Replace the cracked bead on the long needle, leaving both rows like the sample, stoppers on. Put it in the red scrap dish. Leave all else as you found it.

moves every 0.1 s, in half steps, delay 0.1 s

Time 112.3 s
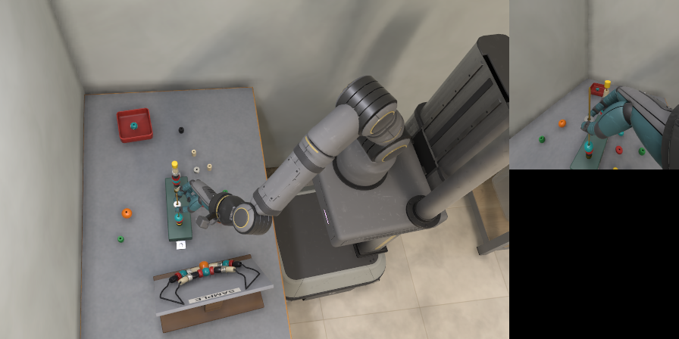C565 R479763343435574485477500597005t514528605i513551605m506538553e563679363

R500576502
R500560502
R500542500
R500522500
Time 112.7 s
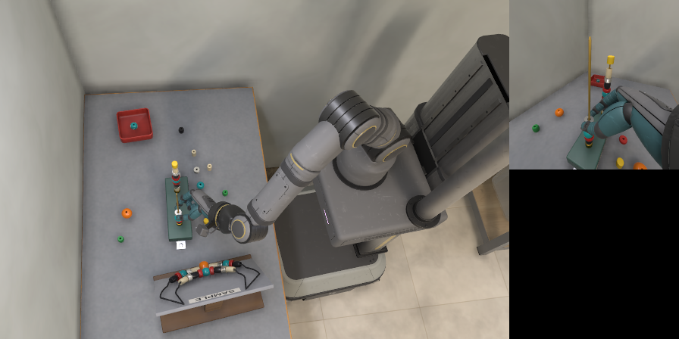C565 R479777343435574485477500597005t514528605i513551605m506538553e556686359

hold
hold
Rt500510497
hold
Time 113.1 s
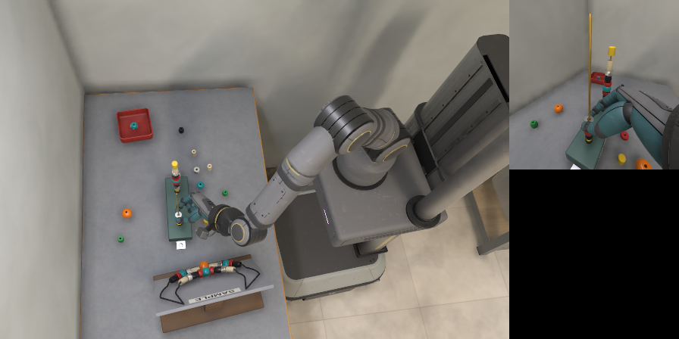C565 R479779343435574485477500597005t514528605i513552605m506538553e555687358

Rt500508498i501492498
R498500502t500503499i500497499
R498502502t500499500i500501500
Rt500499500i500501500
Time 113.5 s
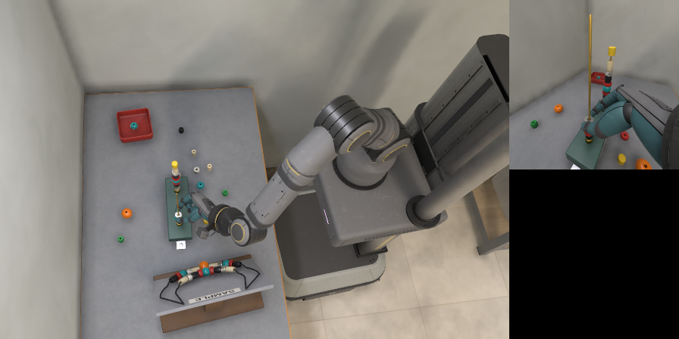C565 R479779343435574485477500597005t514527605i513552606m506538553e555686358

Rt500498500i500502500
Rt500498500i500502500
R502498502t500494500i500506500m500500501
R512496504t500494500m500499504
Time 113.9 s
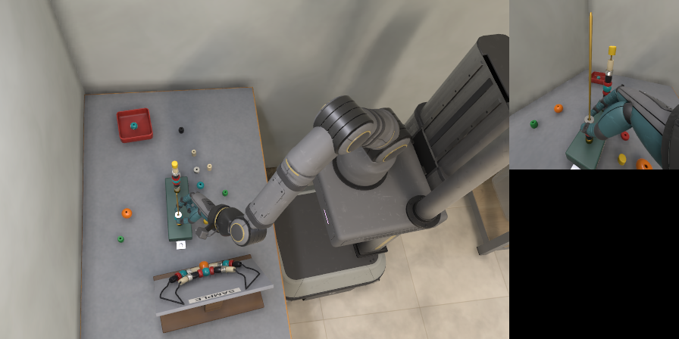C565 R479779343435574485477500597010t514524605i513555606m506538553e555687358

R527490510m500500505
R548484518t499498500m500500505
R565482531500502500500m499500505
R561492556500510498500
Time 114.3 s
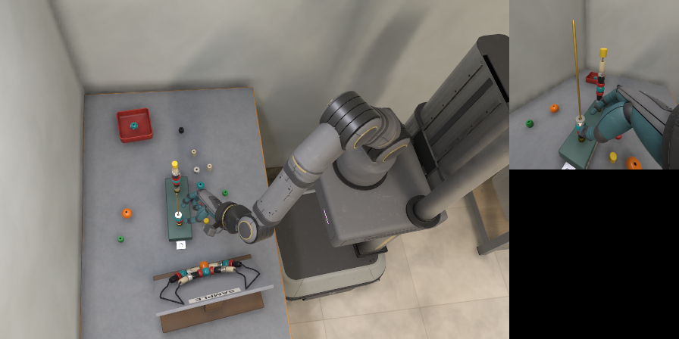C565 R486777345435574484477500597016t513520605i513559606m506538558e559683360

R550506583500520498500m500499504
R535518607500528498500
R529524619500532500500m500500501
R529526623500534500500m500500501
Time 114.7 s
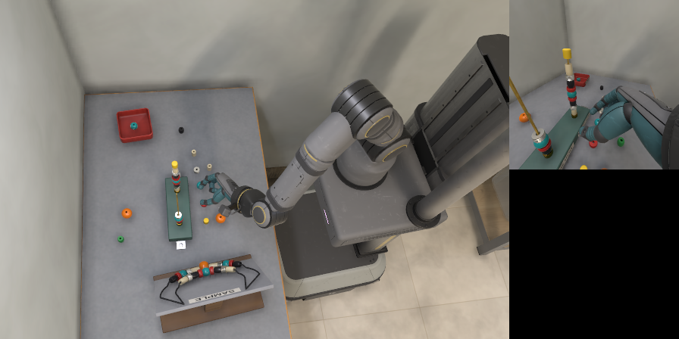C565 R494779362433574494490500600016t513520605i513560606m506537562e562680364

R527528622500532500500
R520540607500528500500
R511554588500524500500
R499570554
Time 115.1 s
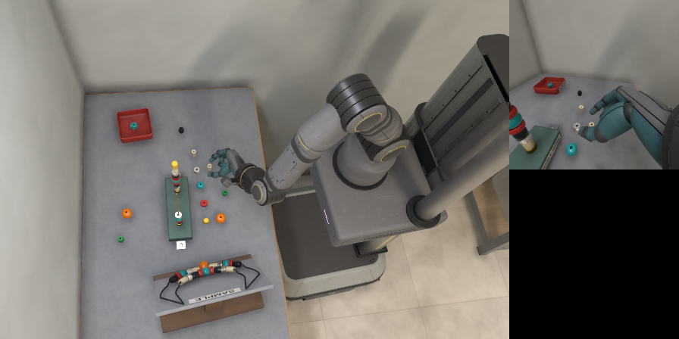C565 R497786381433574505508500600016t513520605i513560606m505537563e558682366

R492576527
R493568509
R496550503
R498526500
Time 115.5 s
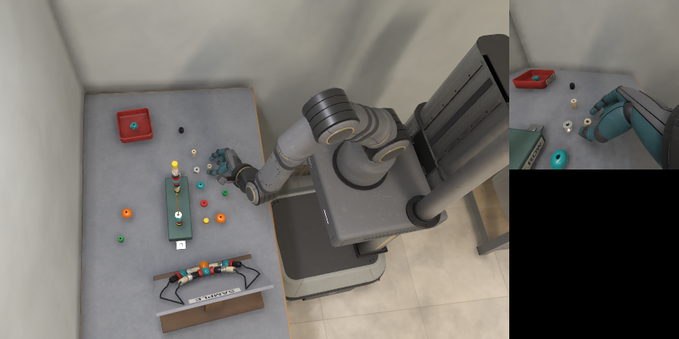C565 R496798385433574507511500599016t513520605i513560606m505537563e549690363

hold
R500502500
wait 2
Rt500504500i500496500
Rt500506500i500494500
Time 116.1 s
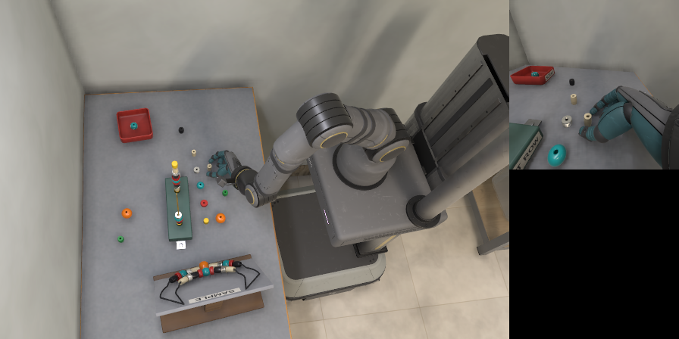C565 R496799385433574507511500599015t513520605i513559606m505537563e548691362

R498498500t500506500
Rt500505500i500494500
Rt500505500i500494500
Rt500505500i501494500
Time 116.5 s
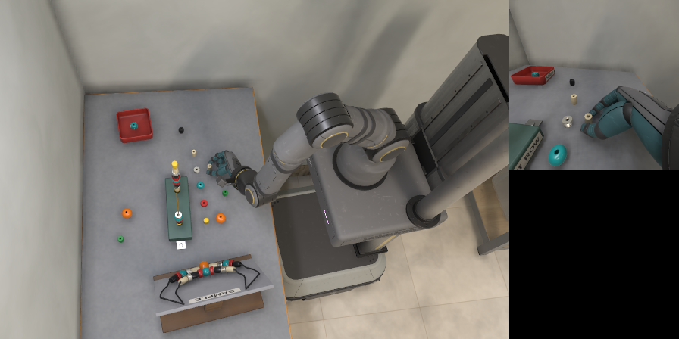C565 R496799385433574507511500599005t513527605i513552606m505537563e548691362

Rt500506500i501493500
Rt500503499i501496499
Rt500507497i501492497m500500498
Rt501511496i502488495m500500497
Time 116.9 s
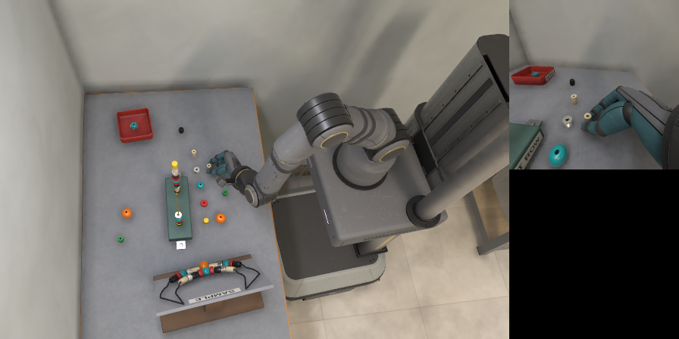C565 R496799385433574507511500599003t513528605i514550606m505537563e548691362

R500498502t501512496
R500488502t502512496m500500497
R500474502i501489496m500500497
R498448498
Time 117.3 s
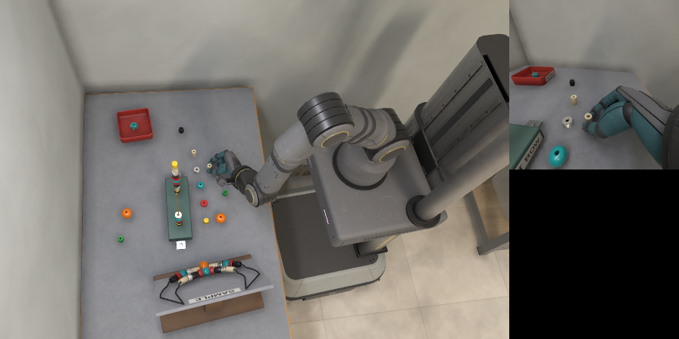C565 R496798385433574507511500599001t512529604i514549606m505537559e548691363

R497424494m500500497
R491404479500494500500
R484394466500488500500
R478394451500482500500m500500498
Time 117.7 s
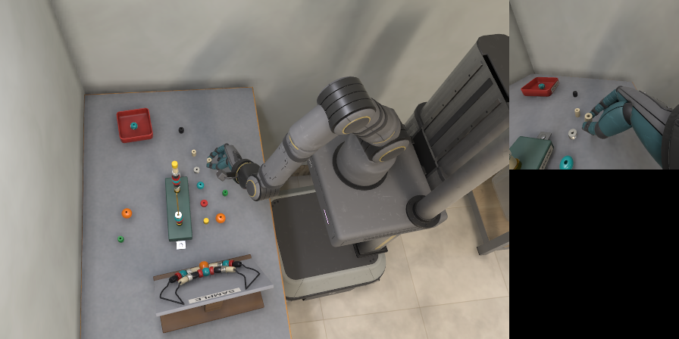C565 R495782382433574505508500600002t513529604i513549606m506537556e559680367

R475394444502480500500
R473396442502480500500
R473396442500480500500m500501498
R473396440500480500500
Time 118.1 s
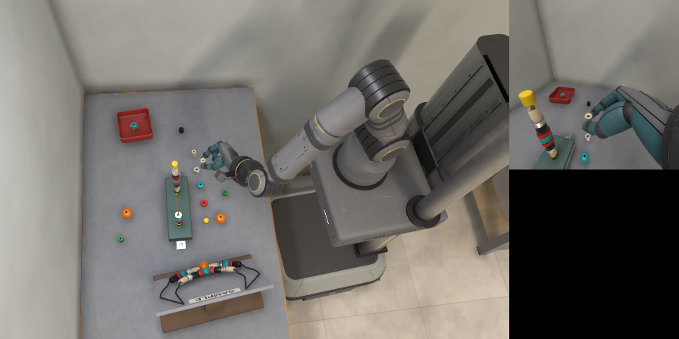C565 R491764372433574498496500600002t513529604i513549606m506537554e572673371

R473396440500478500500
R471396440500478500500
R472400438500480500500
R467412429500482500500
